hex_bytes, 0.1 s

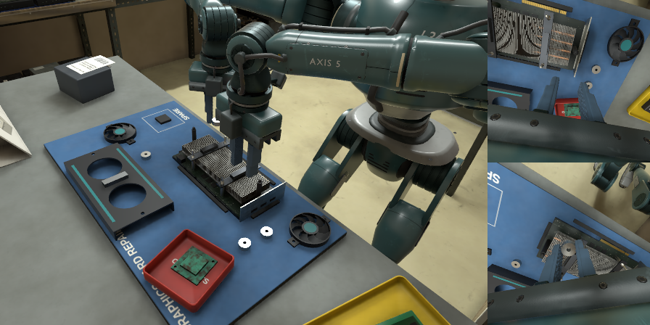R -38 438 700, 0 100 0, 99 0 -13, 22. L 21 405 500, 0 100 0, 65 0 -76, 31. Base. Camera 544, 3 63 78, 100 -5 0

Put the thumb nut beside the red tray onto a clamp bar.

7B983B81E81C803711FFF7798C28CE800800800B80800800800
